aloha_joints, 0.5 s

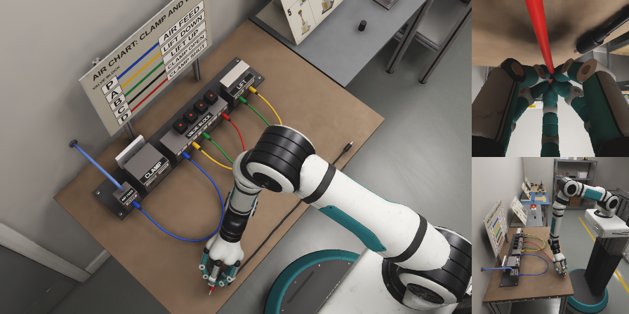R joints -12 66 109 -101 -47 -29, 408 261 896, -23 69 -69, -73 35 59, 7, tips 0 -13 146, 15 -2 145, 6 7 144, -7 9 144, -9 -4 144. Torso joints 892. Base. Camera 240 367 2264, 25 -28 -93, -75 -66 0
[-0.212, 1.143, 1.907, -1.761, -0.824, -0.505, 0.04, 0.000, -0.013, 0.146, 0.015, -0.002, 0.145, 0.006, 0.007, 0.144, -0.007, 0.009, 0.144, -0.009, -0.004, 0.144, 0.892, 0.000, 0.000, 0.000]

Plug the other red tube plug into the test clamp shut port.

[-0.173, 1.098, 1.953, -1.660, -0.836, -0.506, 0.00, 0.000, -0.010, 0.143, 0.009, -0.003, 0.143, 0.005, 0.006, 0.143, -0.005, 0.007, 0.143, -0.007, -0.003, 0.143, 0.892, 0.000, 0.000, 0.000]
